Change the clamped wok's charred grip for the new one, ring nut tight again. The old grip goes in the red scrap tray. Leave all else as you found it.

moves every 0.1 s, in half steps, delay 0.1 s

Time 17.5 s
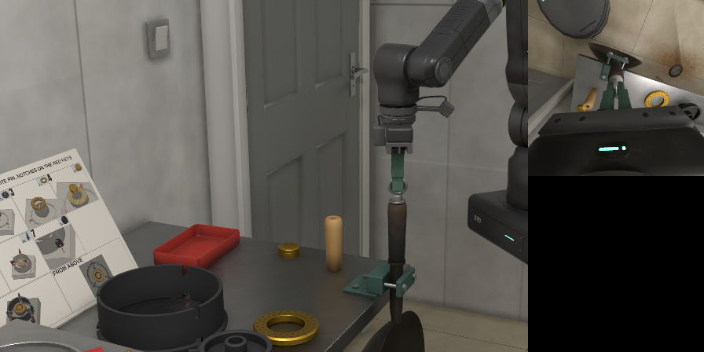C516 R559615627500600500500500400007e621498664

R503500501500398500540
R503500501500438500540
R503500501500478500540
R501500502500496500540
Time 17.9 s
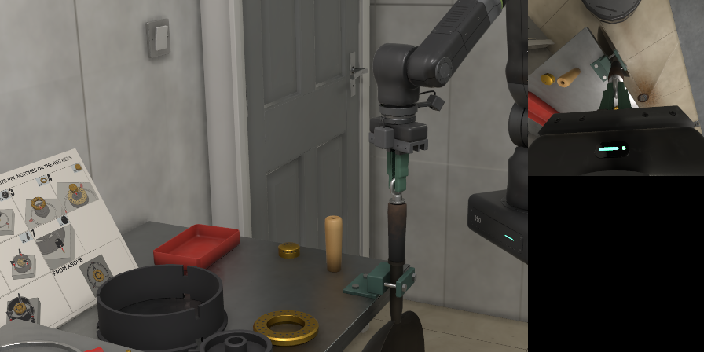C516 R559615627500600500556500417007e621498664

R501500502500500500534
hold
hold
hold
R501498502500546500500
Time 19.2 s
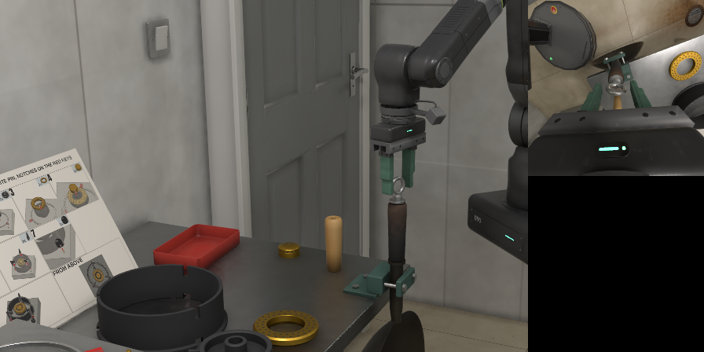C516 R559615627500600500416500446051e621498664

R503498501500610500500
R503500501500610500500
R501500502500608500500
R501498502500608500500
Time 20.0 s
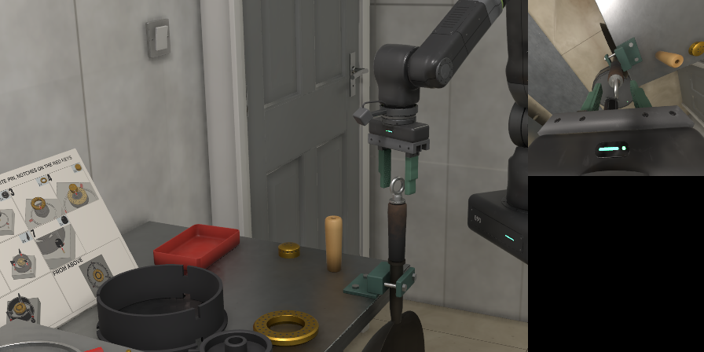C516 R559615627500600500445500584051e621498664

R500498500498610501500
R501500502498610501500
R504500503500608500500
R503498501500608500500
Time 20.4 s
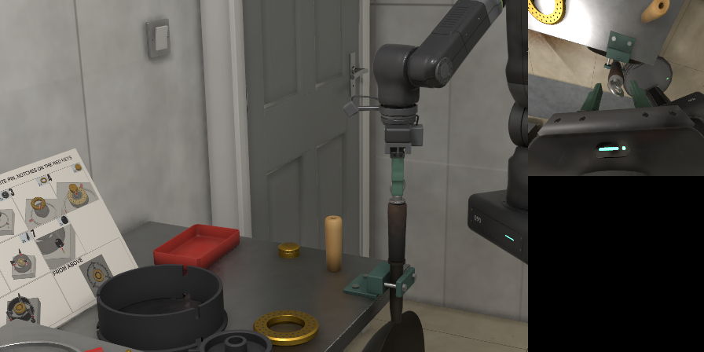C516 R559615627500600500535500594051e621498664

R501498502500610500500
R501498502500610500500
R501500502500608500500
R500500500501608502500
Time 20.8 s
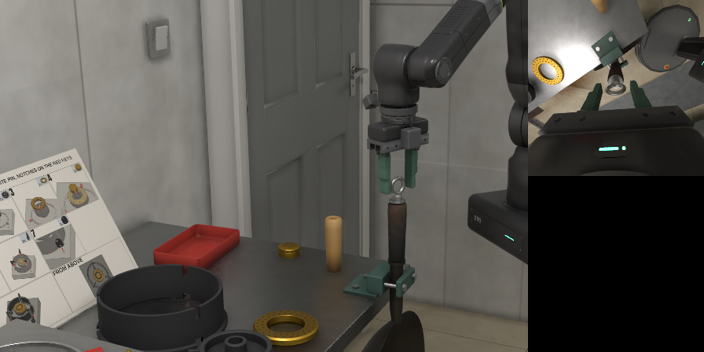C516 R559615627500600500589500546051e621498664

R501498502499610503481
R503498501498610501500
R501498502500602500500
R501500502500562500500
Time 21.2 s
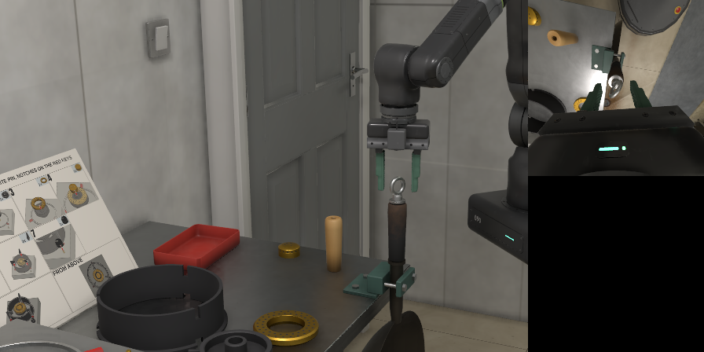C516 R559615627500600500594500466045e621498664

R501500502500520500500
hold
R501498502500500500468
hold
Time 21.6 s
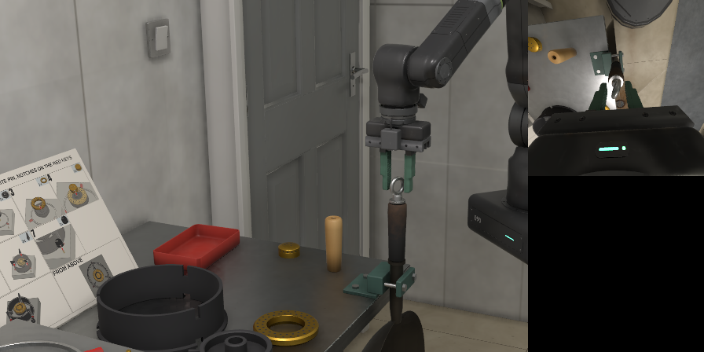C516 R559615627500600500586500449022e621498664

hold
hold
R501500502500492500500
R501500502500454500500
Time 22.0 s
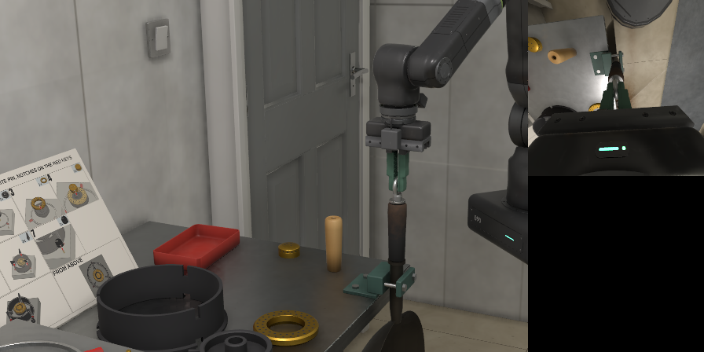C516 R559615627500600500587500450007e621498664

R501500502500412500500
R501500502500394500500
R503500501500392500500
R503500501500390500500
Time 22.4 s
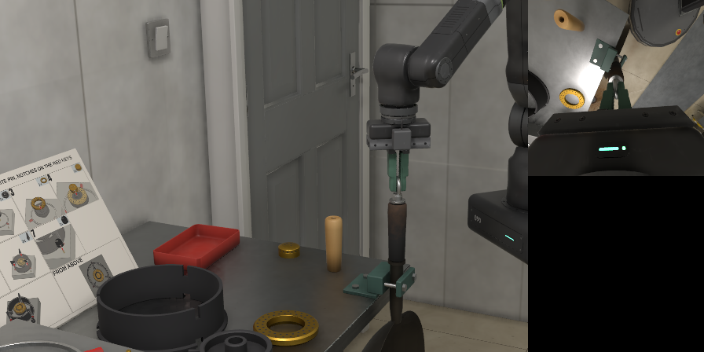C516 R559615627500600500599500512007e621498664

R503500501500390500500
R503500501500392500500
R503500501500392500500
R503500501500390500500
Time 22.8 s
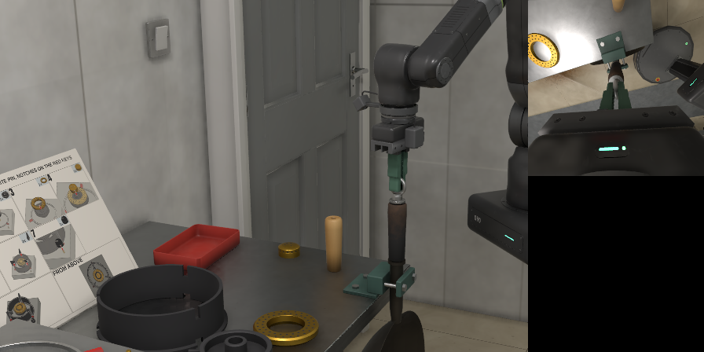C516 R559615627499600500549500587007e621498664

R503500501502390499500
R503500501502390499500
R503500501500390500500
R503500501500392500500
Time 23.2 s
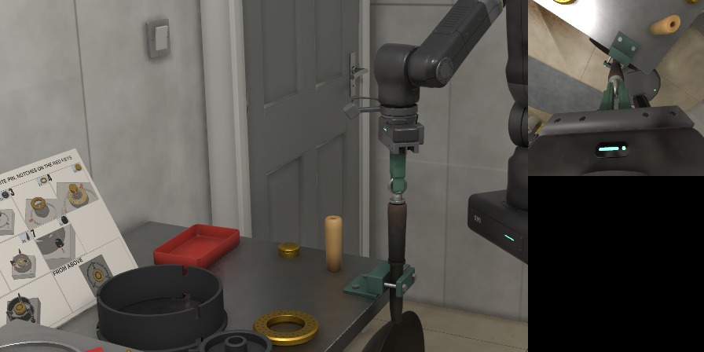C516 R559615627499600500477500597007e621498664

R504500503502392499500
R504500503502390499500
R504500503502390499500
R502500504502390499500
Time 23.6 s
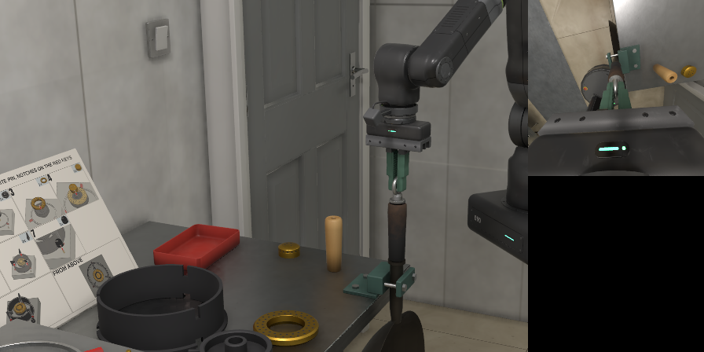C516 R559615627499600500413500549007e621498664

R502500504502390499500
R502500504502392499500
R502500504502392499500
R502500504500390500500
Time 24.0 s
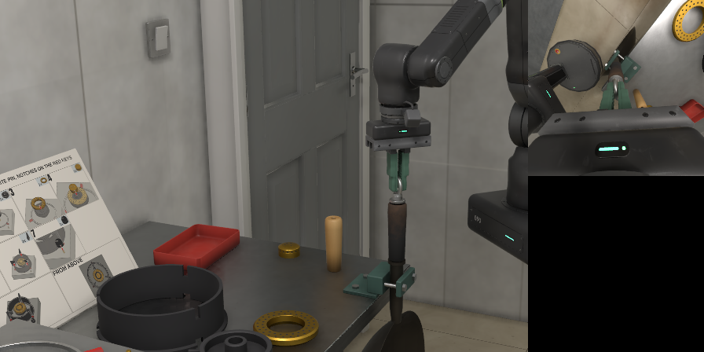C516 R559615627500600500405500468007e621498664

R501502502501390502500
R501502502501392502500
R501502502500392500500
R501502502500390500500
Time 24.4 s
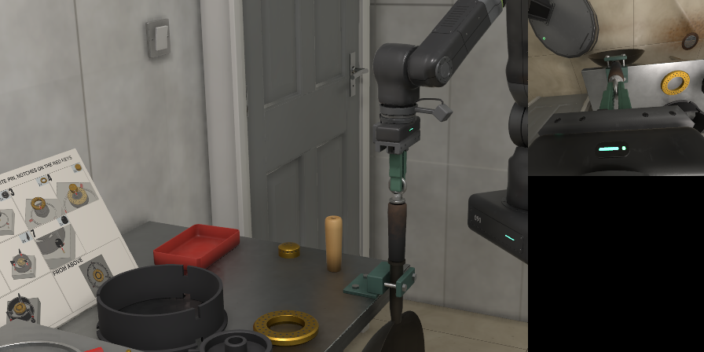C516 R559615627500600500460500408007e621498664

R501502502501390502500
R501502502500390500500
R501502502500398500540
R501502502500438500540
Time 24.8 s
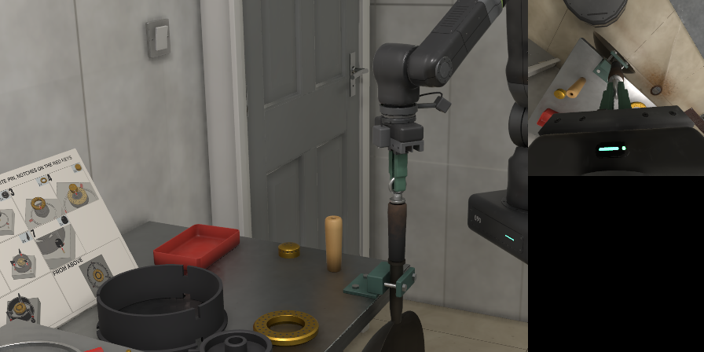C516 R559615627500600500541500409007e621498664

R501502502500478500540
R501502502500496500540
R500500500500500500534
hold
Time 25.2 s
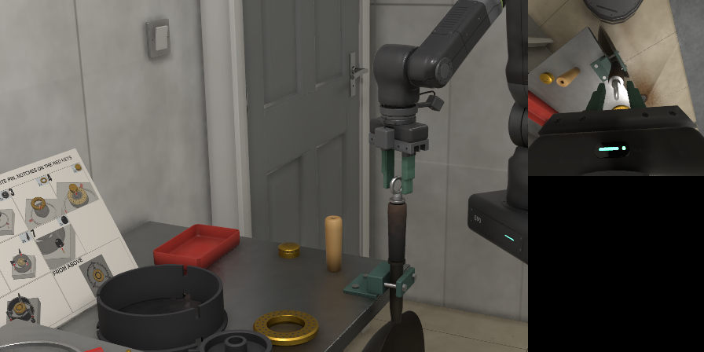C516 R559615627500600500557500418047e621498664

hold
hold
hold
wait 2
R501500502500546500500
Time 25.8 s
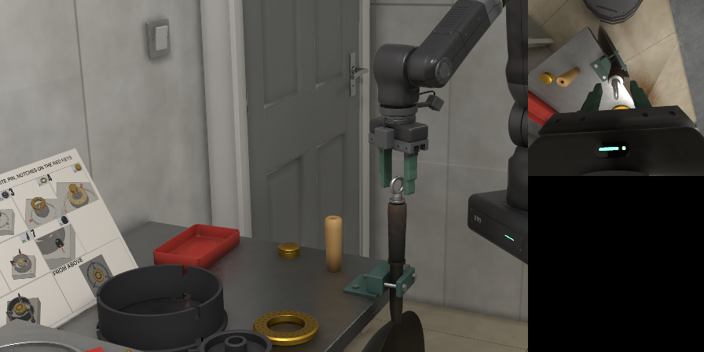C516 R559615627500600500557500418051e621498664

R501500502500594500500
R501498502501608502500
R501498502501608502500
R503500501498610501500
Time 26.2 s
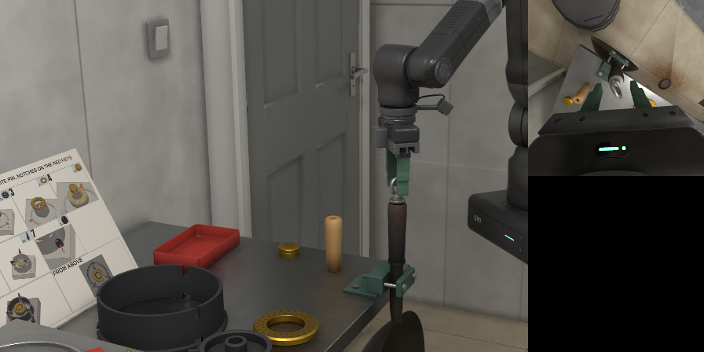C516 R559615627500600501495501400051e621498664

R501500502498610501500
R501498502500610500500
R501498502500608500500
R503500501500608500500
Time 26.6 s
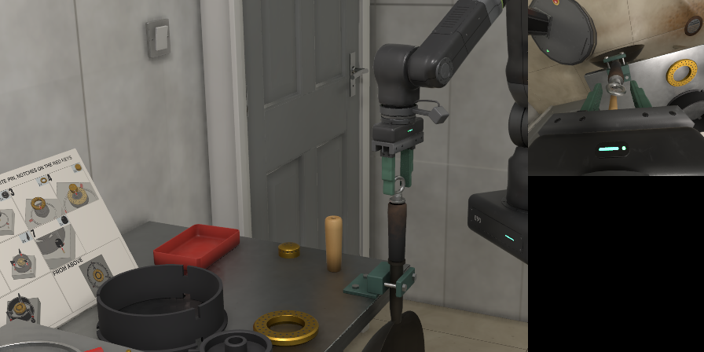C516 R559615627500600500422500437051e621498664

R503500501500610500500
R501500502500610500500
R501498502500608500500
R501498502500608500500
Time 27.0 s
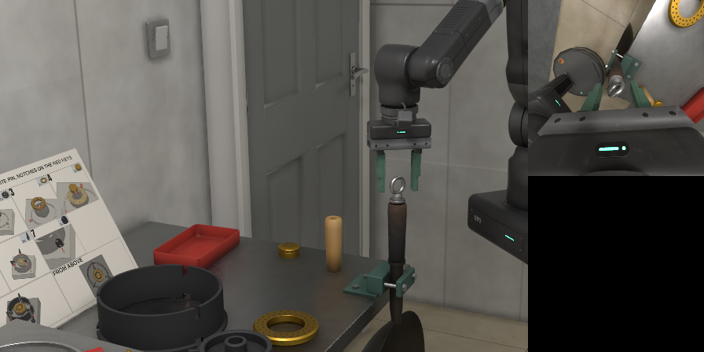C516 R559615627500600500400500505051e621498664

R501498502500610500500
R501500502500610500500
R501500502498608501500
R501498502498608501500
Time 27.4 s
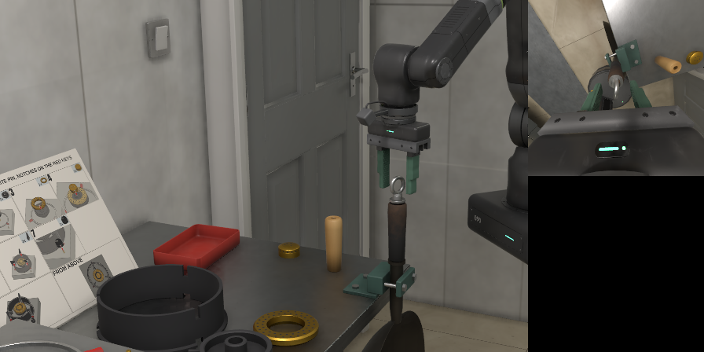C516 R559615627500600501437500578051e621498664

R501498502500610500500
R503500501500610500500
R503500501500608500500
R501498502500608500500
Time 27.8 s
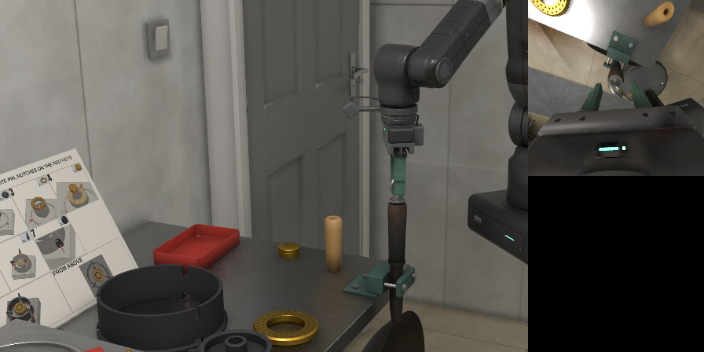C516 R559615627500600500515500599051e621498664

R500498500500610500500
R501500502498610501500
R501500502498608501500
R501498502500608500500
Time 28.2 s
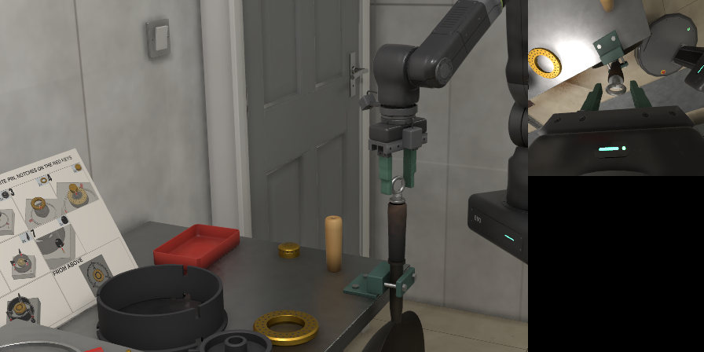C516 R559615627500600500584500555051e621498664

R501498502500610500481
R501500502501610502500
R503500501500600500500
R503498501500562500500
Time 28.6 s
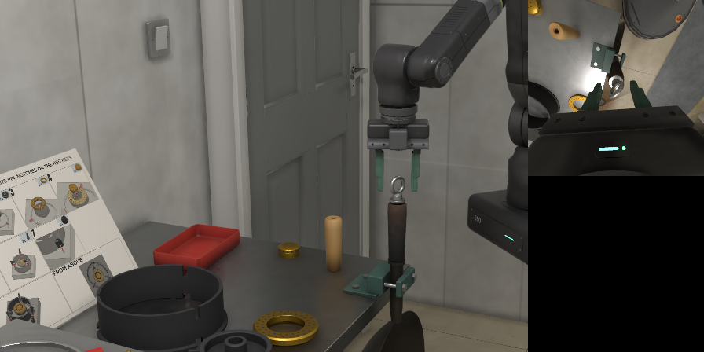C516 R559615627500600500597500475051e621498664

R501498502500522500500
hold
R501500502500500500468
hold
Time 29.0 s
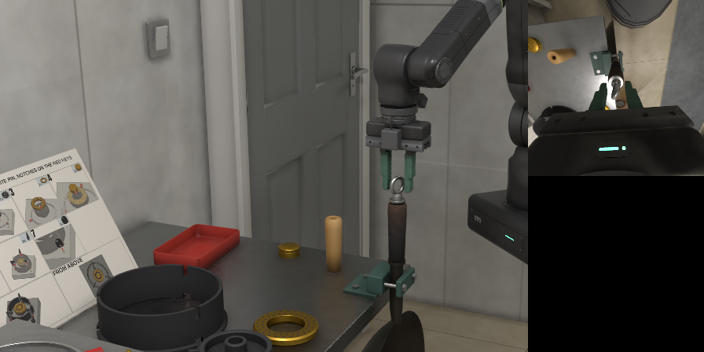C516 R559615627500600500586500449032e621498664

hold
hold
R501498502500492500500
R501498502500454500500
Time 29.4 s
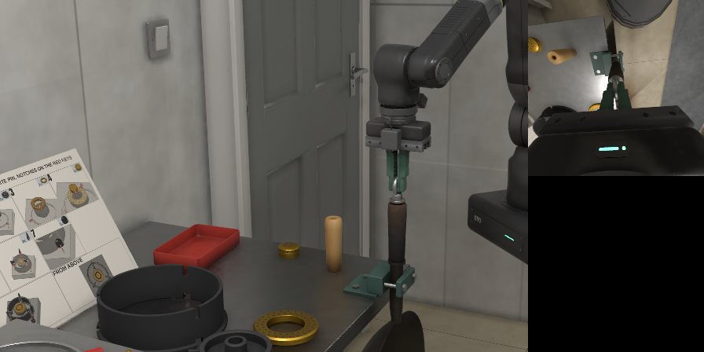C516 R559615627500600500586500450007e621498664

R501498502500412500500
R501498502500394500500
R503498501500392500500
R503498501500390500500
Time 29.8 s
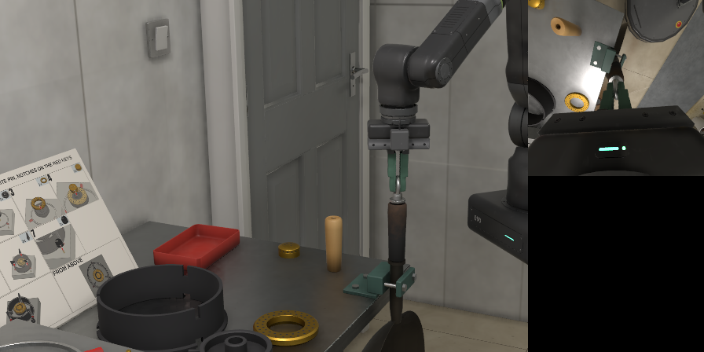C516 R559615627500600501600500502007e621498664

R503498501500390500500
R503500501500390500500
R503500501499390498500
R503500501499392498500
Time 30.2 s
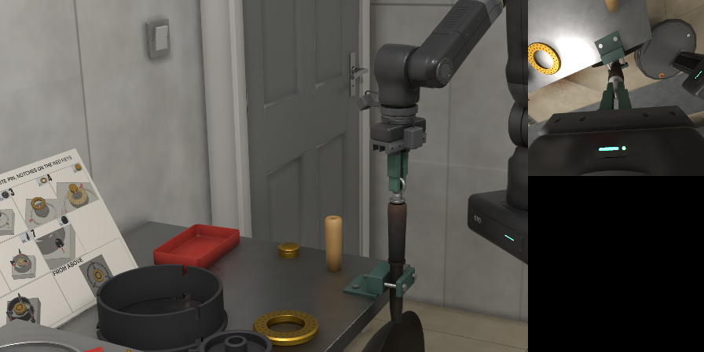C516 R559615627499600500557500582007e621498664

R503500501500392500500
R503500501502390499500
R503500501502390499500
R503500501500392500500
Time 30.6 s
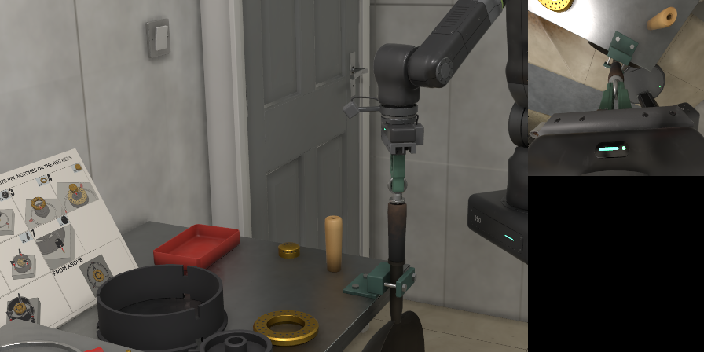C516 R559615627499600500488500599007e621498664

R504500503502392499500
R504500503502390499500
R504500503502390499500
R502500504502390499500
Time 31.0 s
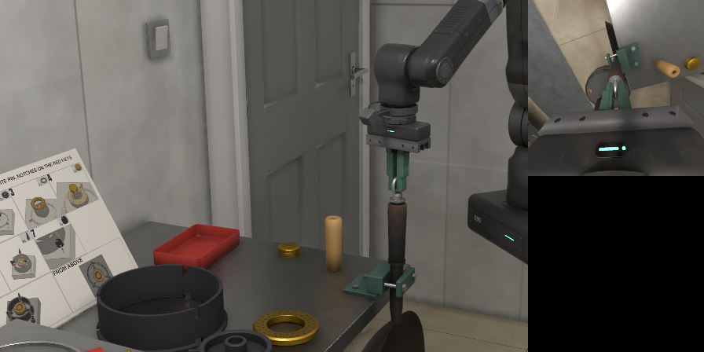C516 R559615627499600500418500558007e621498664

R502500504502390499500
R502500504502392499500
R502500504502392499500
R501500502502390499500
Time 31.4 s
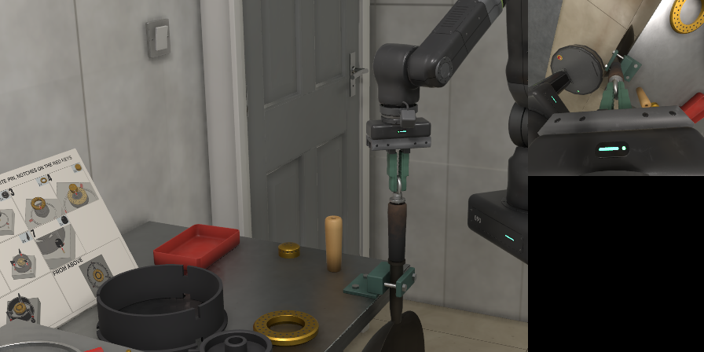C516 R559615627500600500405500468007e621498664

R501500502501390502500
R501500502501390502500
R501500502500390500500
R501500502500392500500
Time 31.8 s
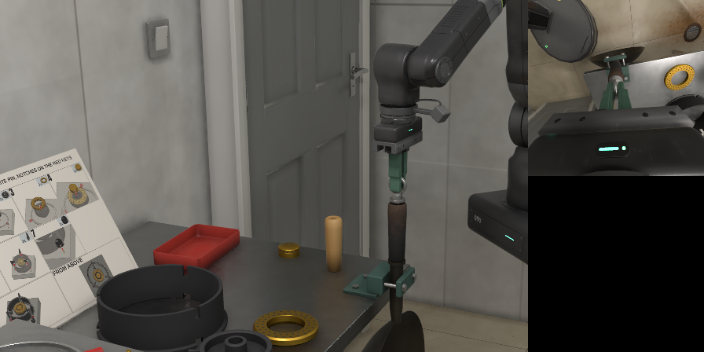C516 R559615627500600500451500413007e621498664

R501500502501392502500
R501500502500390500500
R501500502500398500540
R501500502500438500540
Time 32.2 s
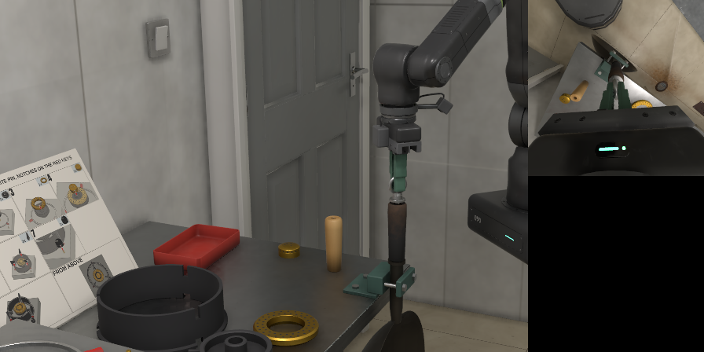C516 R559615627500600500532500405007e621498664

R501500502500478500540
R501500502500496500540
R501500502500500500538
hold
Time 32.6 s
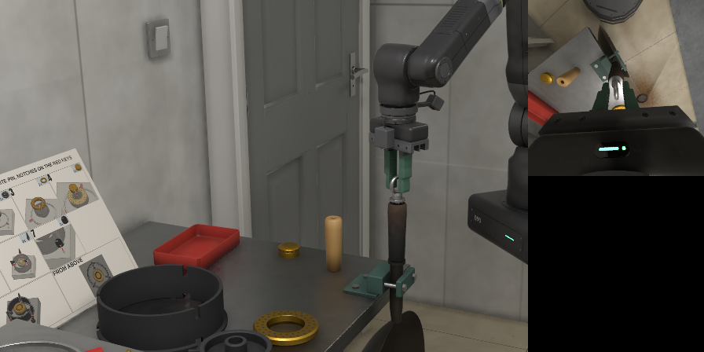C516 R559615627500600500557500418034e621498664

hold
hold
hold
hold
R500500500500544500500
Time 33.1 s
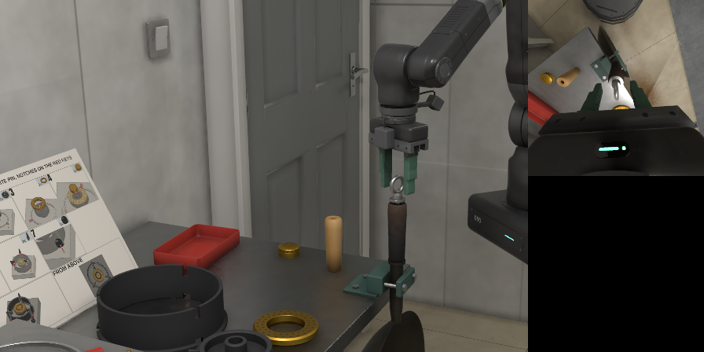C516 R559615627500600500557500418051e621498664

R501500502500586500500
R501500502501600502500
R501498502501600502500
R503498501500600500500
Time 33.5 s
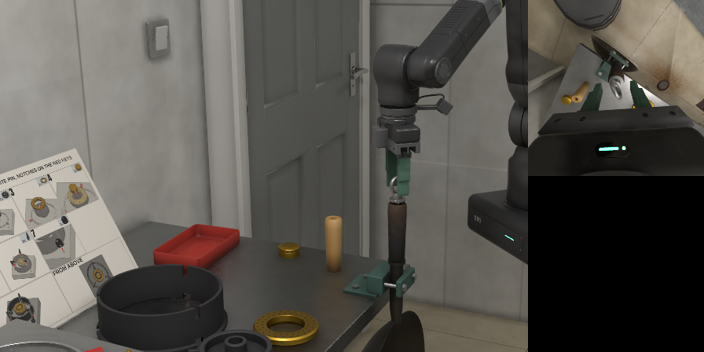C516 R559615627500600500509500400051e621498663

R501498502498602501500
R501500502498602501500
R503500501500600500500
R503498501500600500500
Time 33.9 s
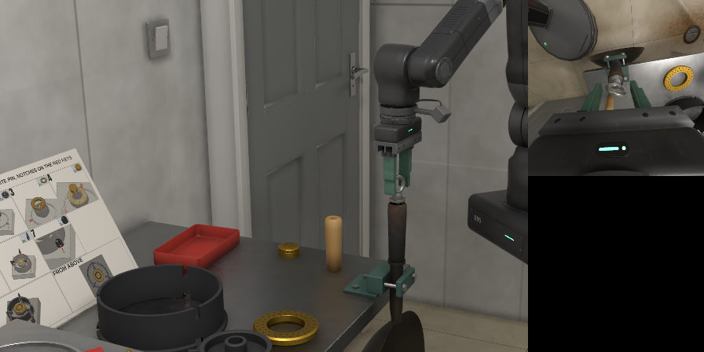C516 R559615627500600500437500423051e621498664

R501498502500600500500
R501500502500600500500
R501500502500602500481
R501498502500602500500
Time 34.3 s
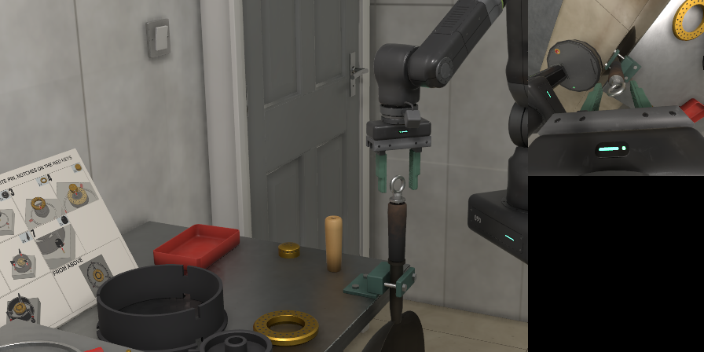C516 R559615627500600500401500488051e621498664

R501498502500594500500
R501500502500558500500
hold
hold
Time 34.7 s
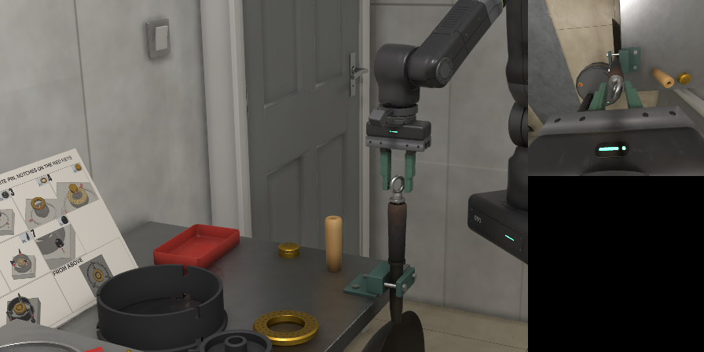C516 R559615627500600500413500550032e621498664

R500498500500500500468
hold
hold
hold
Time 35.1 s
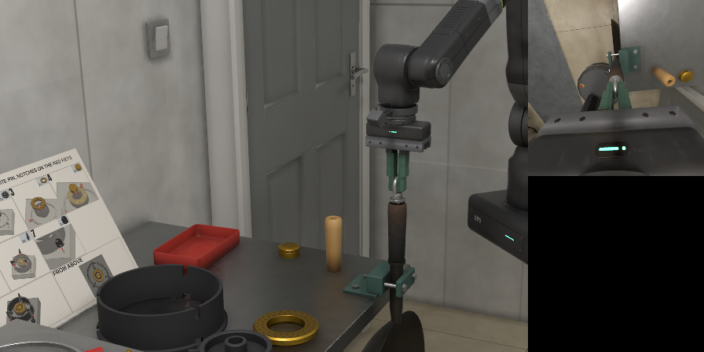C516 R559615627500600500414500551007e621498663

R501498502500496500500
R501496502500484500500
R501494502500466500500
R501494502500438500500
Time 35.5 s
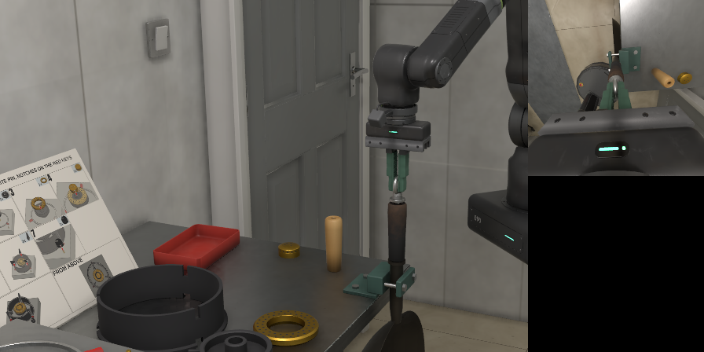C516 R559615627500600500411500546007e621498664

R501494502500420500500
R503498501500446500500
R503498501500482500500
hold
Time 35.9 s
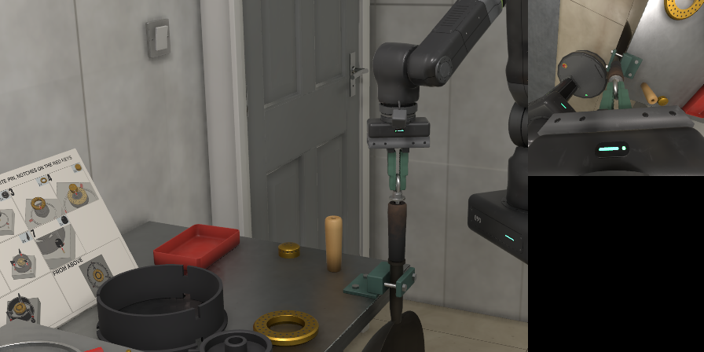C516 R559614627500600500400500502007e621498664

hold
R501480502
R501460502
R501450502
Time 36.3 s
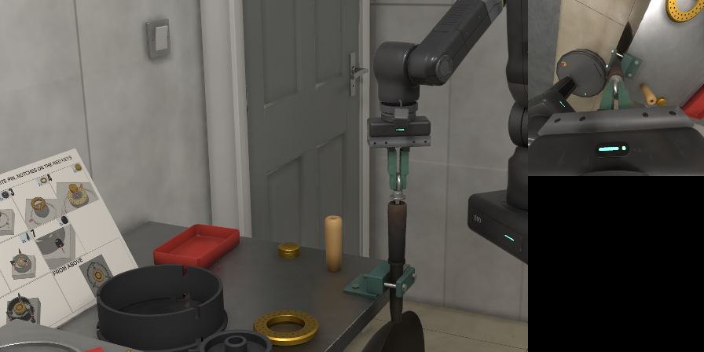C516 R559613627500600501400500501007e622497664

R495448503500506500500
R465452507500518500500
R434460512500528500500
R413476515500532500500
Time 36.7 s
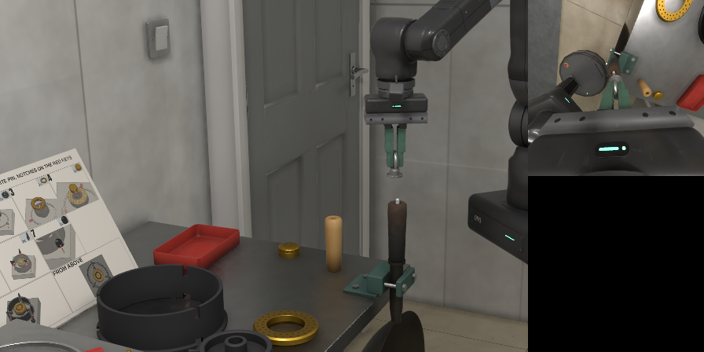C516 R556602628500600500400500508007e624496668

R403490516500534500500
R399504518500536500500
R401518517501536502500
R413542515501538502500
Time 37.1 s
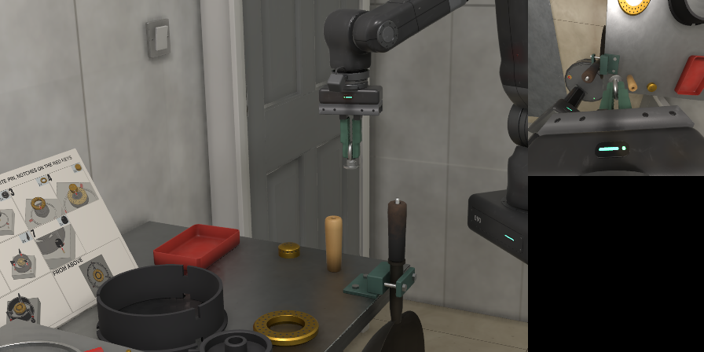C516 R535599630501600500406501533007e611501664

R432566513499540503500
R455586510499540503500
R478596505499536503500
R492600502501534502500
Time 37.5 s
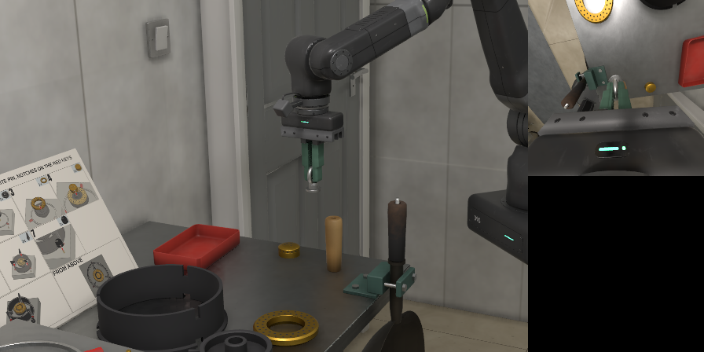C516 R518616633500600500422500562007e593511657

R501602502500532500500
R503604501498530501500
R503602501498530501500
R503600501501528502500
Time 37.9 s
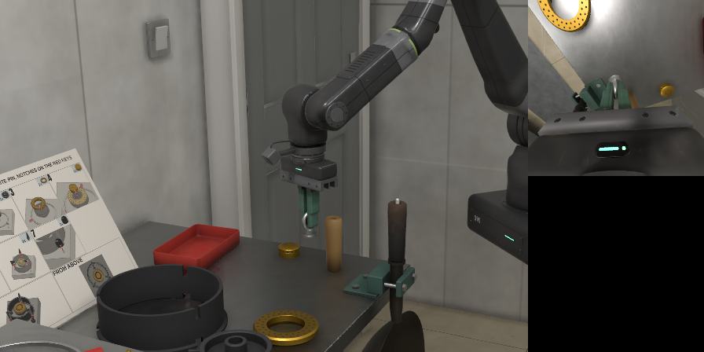C516 R518636633500600500437500578007e586518653

R503596501501524502500
R501578502
R501556502498504501500
R503534501
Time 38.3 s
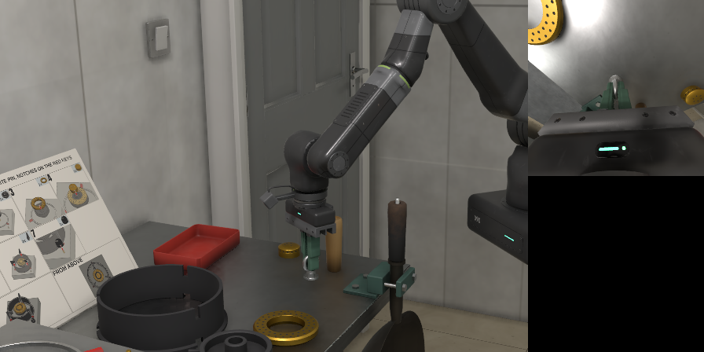C516 R517657633500600501451499587007e577528648

R503520501500500500500
R501508502
hold
hold
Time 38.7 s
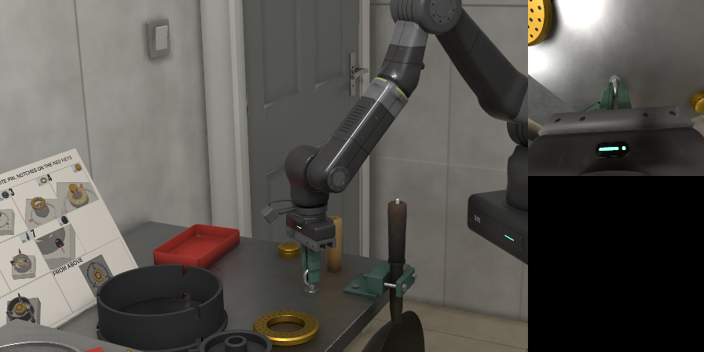C516 R518662633500600500451500587007e574532647

R501500502500500500521
hold
hold
hold
R503494501500500500506
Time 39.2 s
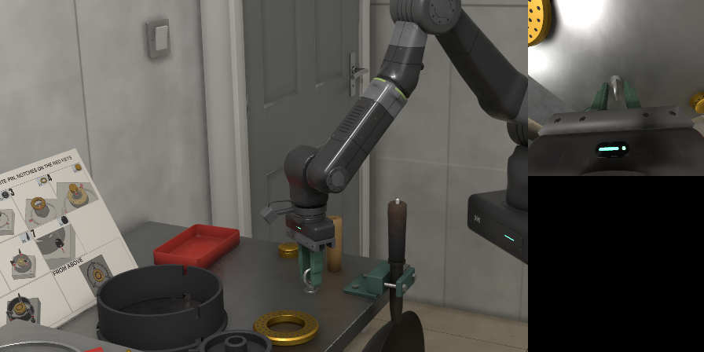C516 R518663633500600500451500587028e574532647

R502476499
R503456501502502499509
R505430502505512488500
R508410503510526475509
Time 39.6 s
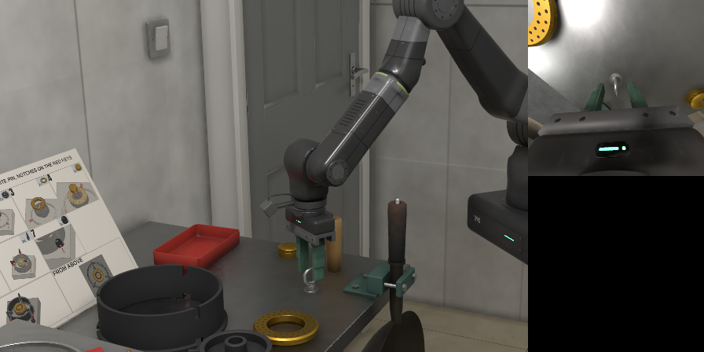C516 R518656633502600501453500588043e577527649

R515400503514540461500
R526398502516548449507
R545402499512554440500
R563410496505558435500
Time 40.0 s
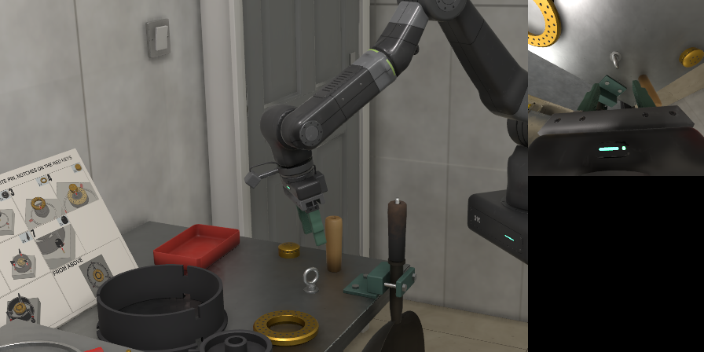C516 R521637633528596506477500597059e577527651

R585434494498558436500
R601462491492554441500
R602486488490544451500
R594504485490534463500
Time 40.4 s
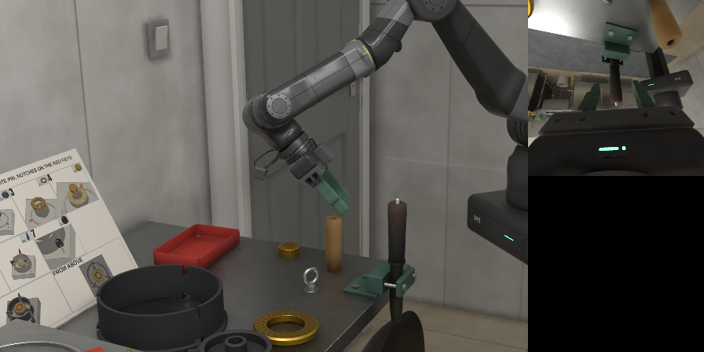C516 R538623632566573486520500598059e574526657

R580518481493522477500
R567526481495512487500
R553530481
R540526486499502498460
